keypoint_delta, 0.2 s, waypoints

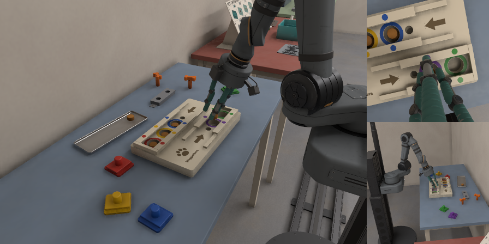R 94 480 819, -31 94 18, 5 -17 98, 31. Base. Camera 555, 0 54 84, 100 0 0

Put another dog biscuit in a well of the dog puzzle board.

R501508501500499504500501496 B500500500
